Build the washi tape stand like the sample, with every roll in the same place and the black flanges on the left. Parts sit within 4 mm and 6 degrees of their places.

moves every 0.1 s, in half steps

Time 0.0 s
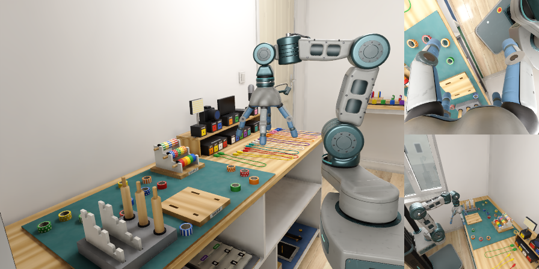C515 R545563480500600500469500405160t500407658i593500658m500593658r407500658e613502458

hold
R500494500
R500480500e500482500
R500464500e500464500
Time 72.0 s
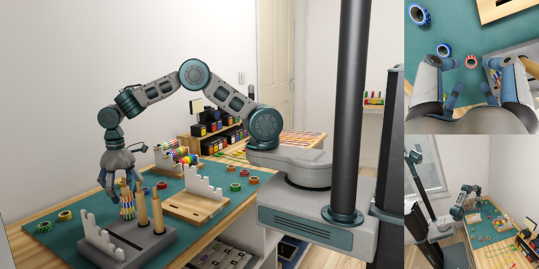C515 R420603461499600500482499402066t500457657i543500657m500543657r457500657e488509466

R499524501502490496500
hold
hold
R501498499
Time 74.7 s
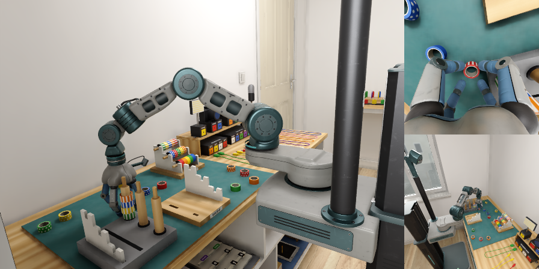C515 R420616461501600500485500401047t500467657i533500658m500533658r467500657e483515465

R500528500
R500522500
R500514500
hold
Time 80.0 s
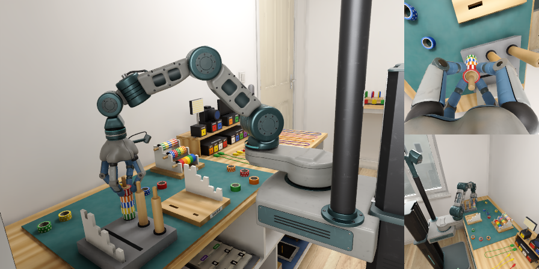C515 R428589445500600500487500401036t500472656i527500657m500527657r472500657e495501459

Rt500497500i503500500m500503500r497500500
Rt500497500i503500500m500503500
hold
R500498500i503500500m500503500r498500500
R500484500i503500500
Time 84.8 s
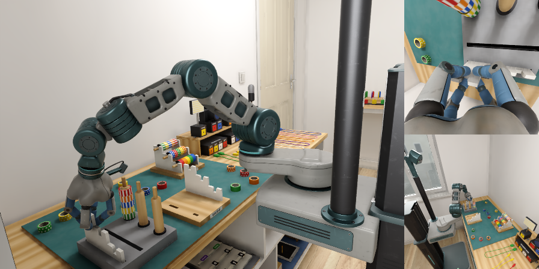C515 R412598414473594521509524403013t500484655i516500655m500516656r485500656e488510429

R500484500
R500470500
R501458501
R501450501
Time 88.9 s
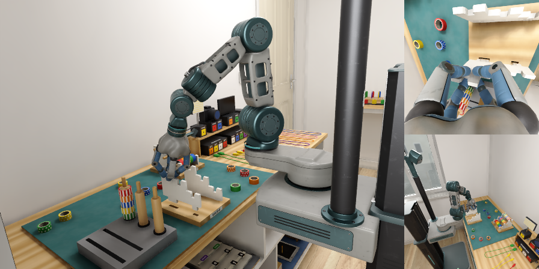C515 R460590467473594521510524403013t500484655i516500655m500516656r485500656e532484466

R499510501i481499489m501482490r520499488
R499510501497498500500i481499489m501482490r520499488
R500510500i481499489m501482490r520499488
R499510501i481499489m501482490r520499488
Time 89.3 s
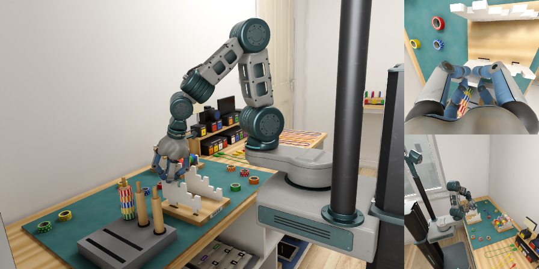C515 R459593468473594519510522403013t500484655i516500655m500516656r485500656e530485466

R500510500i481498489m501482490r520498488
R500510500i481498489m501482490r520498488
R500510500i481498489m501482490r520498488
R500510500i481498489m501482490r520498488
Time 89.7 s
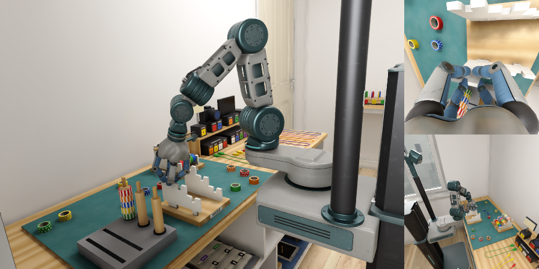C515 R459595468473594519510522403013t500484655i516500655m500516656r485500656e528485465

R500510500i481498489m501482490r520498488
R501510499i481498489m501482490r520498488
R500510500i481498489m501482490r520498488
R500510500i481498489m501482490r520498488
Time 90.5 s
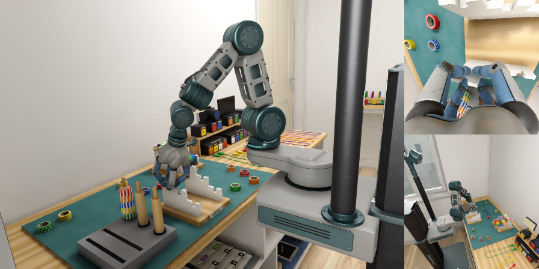C515 R459599468473594519510523403013t500484655i516500655m500516656r485500656e525486466

Ri481498489m501482490r520498488
Ri481498489m501482490r520498488
Ri481498489m501482490r520498488
R500500500i481498489m501482490r520498488
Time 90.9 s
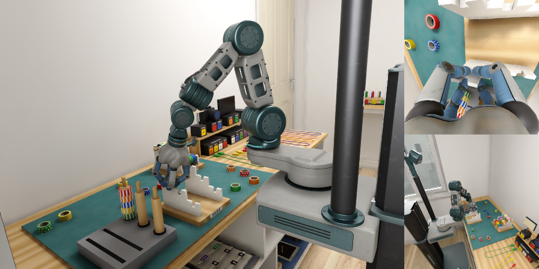C515 R459599467473594519510523403012t500484655i516500655m500516656r485500656e525486466

Ri481498489m501482490r520498488
Ri481498489m501482490r520498488
Ri481498489m501482490r520498488
Rt500507497i488499494m501489495r512499494
R500502500t500501499i498500499m500498499r502500499
R500504500t500498500i502500500m500502500r498500500
Rt500496500i504500500m500504500r496500500
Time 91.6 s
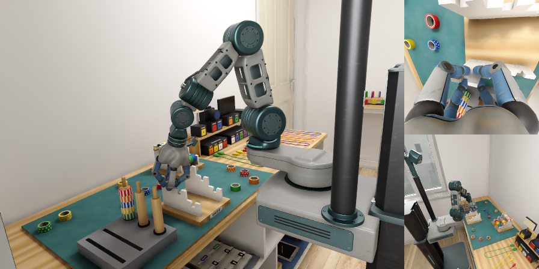C515 R459599467473594519510522403016t500482656i518500656m500518656r483500656e525486466

Rt500492500i508500500m500509500r491500500
Rt500489501i511500501m500511501r488500501
hold
Rt500496501i505500501m500505501r495500501
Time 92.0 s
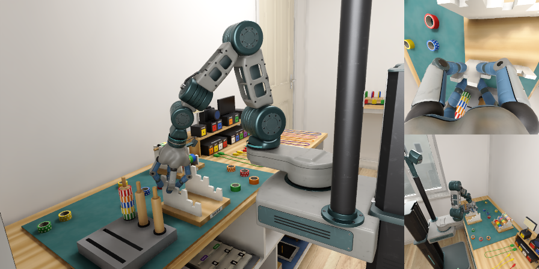C515 R459599467473595519510522403037t500471657i528500657m500528657r471500657e525486465

R500494500t500499501i502500501
R500478500
R500458500497500500500
R500438503493500501500
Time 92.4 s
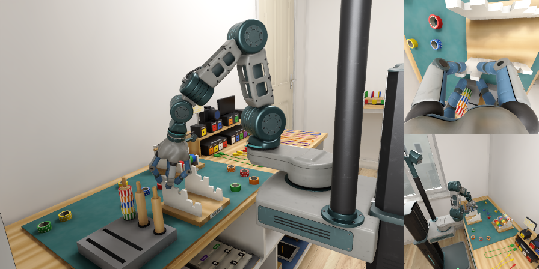C515 R459593467473595518510521403038t500471657i529500657m500529657r471500657e529485467

R495436513487502501500
R488452531483502502500
R476476553479502501500
R467496576474502502500
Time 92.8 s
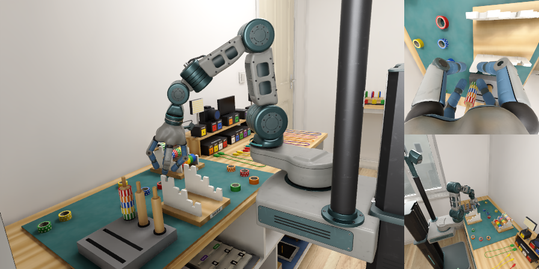C515 R456585475472596505509508401038t500471657i529500657m500529657r471500657e536485473

R461510592473502504500
R458522598470502504500
R460532597470502504500
R461542595469502505500
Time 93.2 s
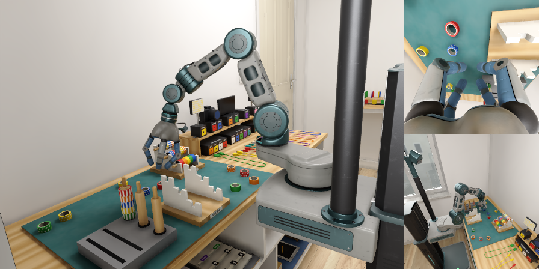C515 R447590494471595486508488401038t500471657i529500657m500529657r471500657e526489485

R464548590470502506500
R467554581472502505500
R472550566476504504500
R479538548483504502500
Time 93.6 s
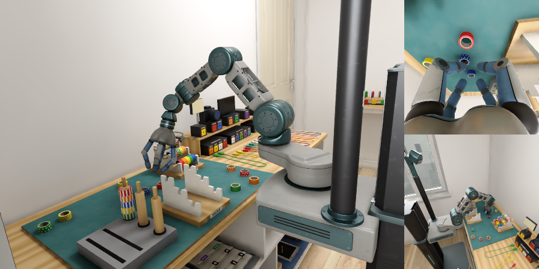C515 R441599510468590469506469405038t500471657i529500657m500529657r471500657e515501504

R488524528491502503500
R494512511497500503500
R497504503499500501500
hold
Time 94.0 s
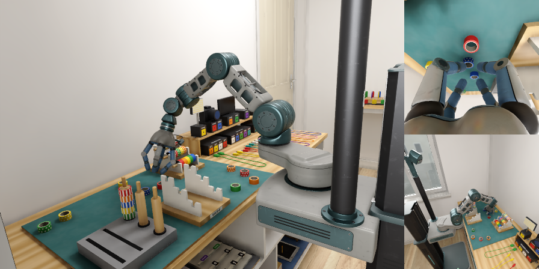C515 R439602512467588467507467406038t500471657i529500657m500529657r471500657e513506509

hold
hold
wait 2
R501516501t500490500i510500500m500510500r490500500
R501534501t500484500i516500500m500516500r484500500
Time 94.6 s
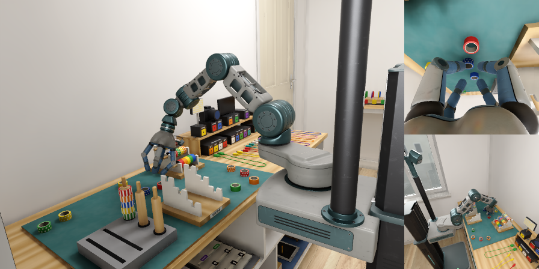C515 R439604512467588467507467406047t500466657i533500657m500533657r467500658e512506509

R501552501
R500560500m500509500
R501552499
R500538500
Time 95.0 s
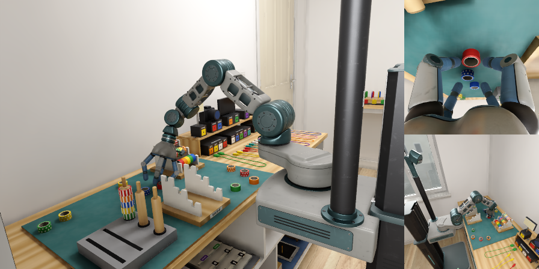C515 R440614513467588466507467406070t500455657i544500657m500544657r455500658e509511511

R501520501
hold
hold
hold
Rt500506500i494500500m500494500r506500500
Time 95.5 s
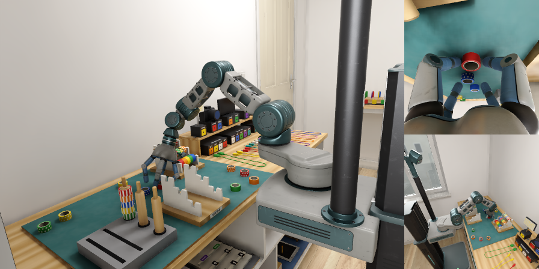C515 R440617513467588467507467406070t500455657i545500657m500544657r455500658e508513512

Rt500501500i498500500m500498500r502500500
Rt500504499i493500499m500493499r507500499
Rt500505500i495500500m500495500r505500500
Rt500505500
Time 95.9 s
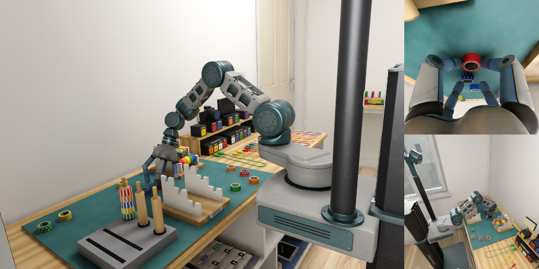C515 R440617513467588467507467406058t500461657i539500657m500538657r462500657e508512512

Rt500499500i501500500m500496500r504500500
Rt500501500i499500500m500500501r501500500
Rt500504499i494500499m500496499r505500499
Rt500508498i489500497m500492497r509500497
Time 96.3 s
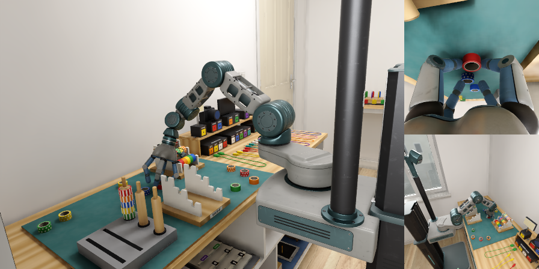C515 R440617513467588467507467406056t500461657i539500657m500536657r464500657e508512512

Rt500509497i486500496m500489496r511500496
R500498500
R500484500t500508498i487500496m500494498r505500498
R500464497
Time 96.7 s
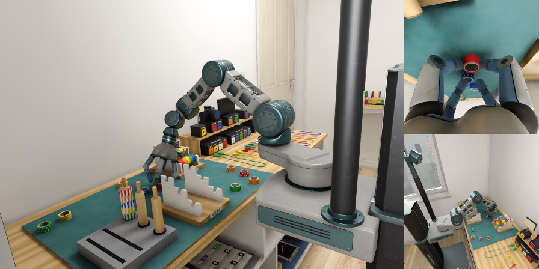C515 R440614513467588467507467406043t500464656i536500657m500525653r475500653e509512512

R502436490500498500500
R503418480
R507414461500496500500
R508418439
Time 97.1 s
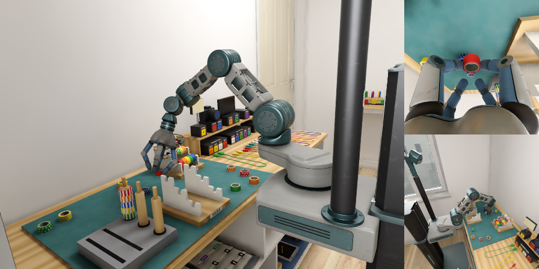C515 R441598507467588466508467406041t500464657i536500657m500524653r475500653e514503506

R510426424499496499500
R513432415499496499500
R513438413500496500500
R513438413500496500500
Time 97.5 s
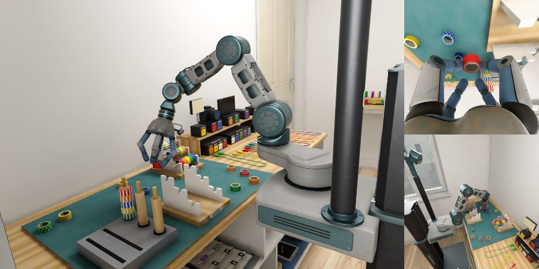C515 R443583489468588466510467406041t500464657i536500657m500524653r475500653e521493495

R513442410499496499500
R513448407499496499500
R514454404500496500500
R515460403500496500500
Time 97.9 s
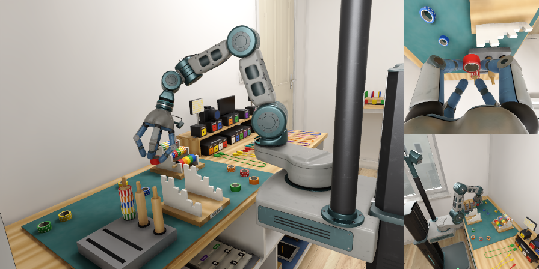C515 R446573469469588465513467406041t500464657i536500657m500524653r475500653e529487484

R515466400499496499500
R515472397499496499500
R515480394500496500500
R515486394500496500500
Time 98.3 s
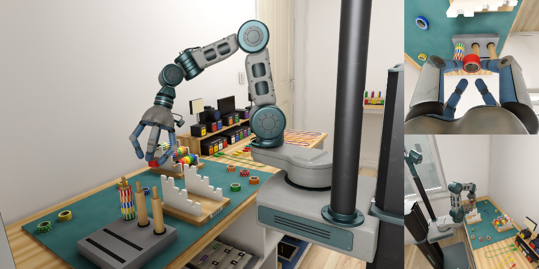C515 R449567447470588464515467407041t500464657i536500657m500524653r475500653e534485475

R515492394499494499500
R517496396
R516500404499496501500
R513502418
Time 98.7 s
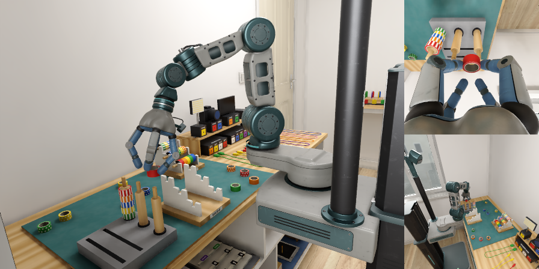C515 R452567428471588463517467407041t500464657i536500657m500524653r475500653e535484469

R507512446500498500500
R503520472
R502516490
hold
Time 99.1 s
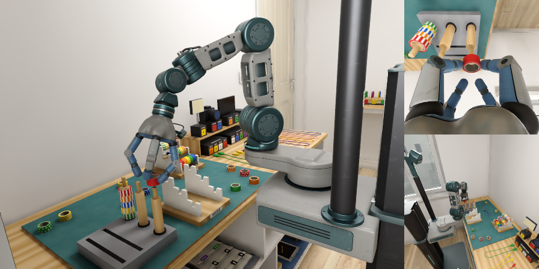C515 R453570420471588463518467407041t500464657i536500657m500524653r475500653e534484467

hold
hold
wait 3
R499518501
R499538501
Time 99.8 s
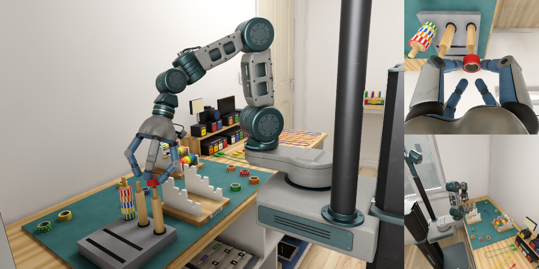C515 R453571420471588463518467407041t500464657i536500657m500524653r475500653e533484467

R500552503
R500554503
R501552501
R500548500
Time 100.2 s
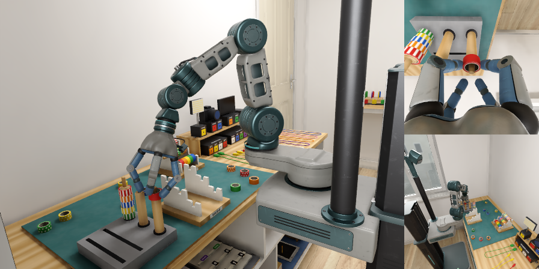C515 R453582420472588463518467407041t500464657i536500657m500524653r475500653e528485465

R500546500
R501546501
R500544500
R500544500
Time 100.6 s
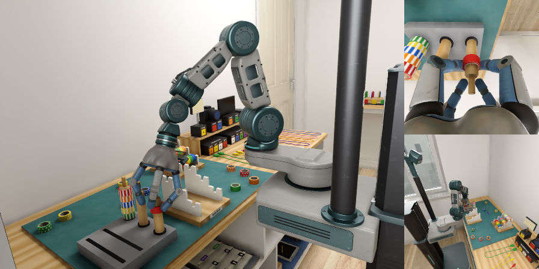C515 R453592420472588463518467407041t500464657i536500657m500524653r475500653e521487464

R500546500
R500546500
R500542500
R501534501
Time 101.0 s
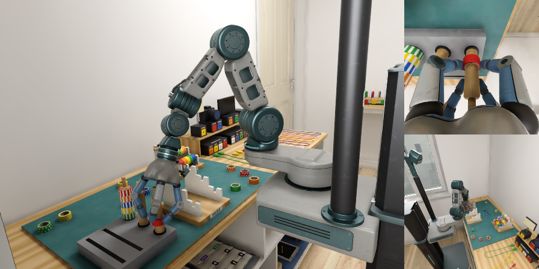C515 R453602420472588463518467407041t500464657i536500657m500524653r475500653e514489462

R501520501
hold
hold
hold
Rt500503499i494500498
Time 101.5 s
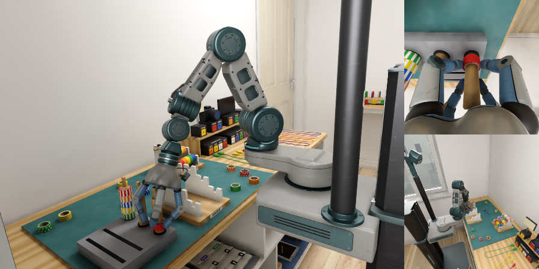C515 R453604420471588463518467407041t500464657i536500657m500524653r475500653e512490461

Rt500499500i501500500
Rt500498500i502500500m500502500r498500500
Rt500496500i504500500m500505500r495500500
Rt500495500i505500500m500511502r489500502
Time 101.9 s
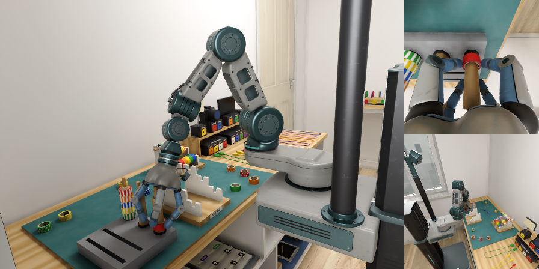C515 R453604420471588463518467407046t500461657i539500657m500526653r474500653e512490461

Rt500494500i505500500m500513503r487500503
Rt500497500i502500500m500512503r488500503
Rt500500501m500509502
R500490500r495500501
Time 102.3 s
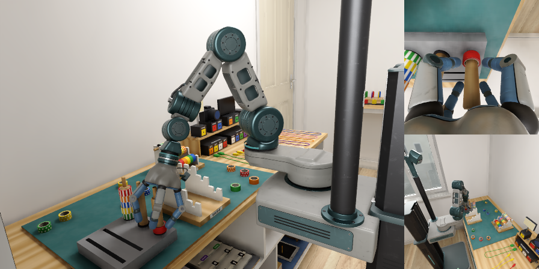C515 R453604420471588463518467407065t500456657i543500657m500540656r460500656e512490461

R500474500m500503501r497500501
R500448500m500502501
R501424499
R501406499
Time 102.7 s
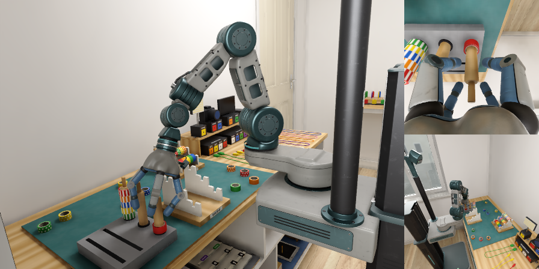C515 R453591420471588463518467407066t500457658i543500657m500543657r458500657e520487463

R500396500
R500400503
R501414504
R511444512501502499500
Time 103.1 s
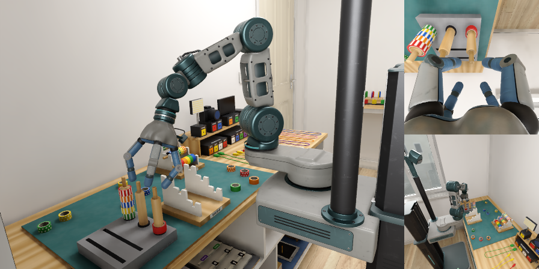C515 R454572421471588463518467407067t500457658i543500657m500543657r458500657e533484467

R525478529501504499500
R544504549501504499500
R558520566501506499500
R566526575502506496500
